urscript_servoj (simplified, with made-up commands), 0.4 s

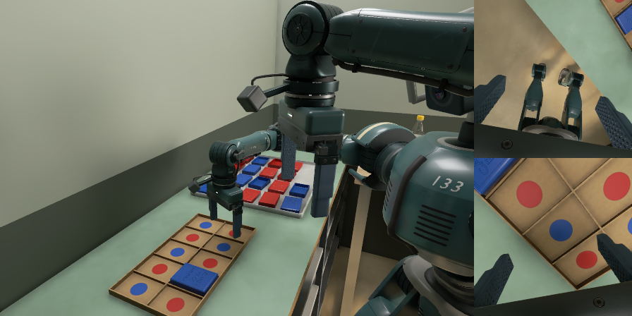R joints 87 52 -83 99 -91 95 20, 475 -254 92, 0 0 -100, 45 -89 0, 103. L joints 144 22 -112 85 -42 98 -125, 406 95 364, 0 0 -100, 0 -100 0, 110. Torso joints 367. Base. Camera 566 461 549, -16 -93 -34, -98 17 0
right: servoj([1.5228, 0.9042, -1.4512, 1.7329, -1.5884, 1.6525, 0.3543])
right: rq_move(17)
left: servoj([2.5184, 0.3921, -1.9599, 1.4768, -0.7255, 1.7061, -2.1736])
left: rq_move(0)
set_torso([0.367])
set_base([0.000, 0.000, 0.0000])

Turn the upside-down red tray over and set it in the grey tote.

right: servoj([1.4965, 1.2771, -1.4314, 1.9766, -1.5639, 1.6399, 0.5681])
left: servoj([2.5190, 0.3921, -1.9599, 1.4780, -0.7260, 1.7057, -2.1729])
set_base([0.000, 0.000, 0.0004])
